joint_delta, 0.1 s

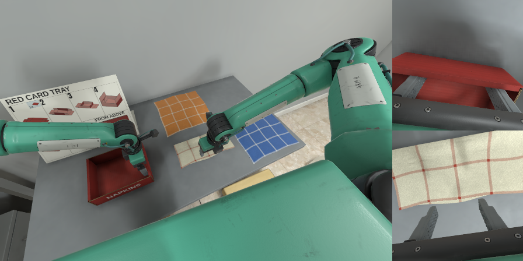R joints 93 46 -125 130 -122 63 -93, 429 -194 924, 17 2 -99, 10 -100 0, 71. L joints 89 29 -118 110 -102 64 1, 481 98 901, 0 0 -100, -99 -10 0, 100. Torso joints 736. Base. Head -19 53. Camera 126 -25 1519, 57 -20 -80, -32 -95 0

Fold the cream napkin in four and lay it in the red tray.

L495474508490499505514500 B500500500 E499500
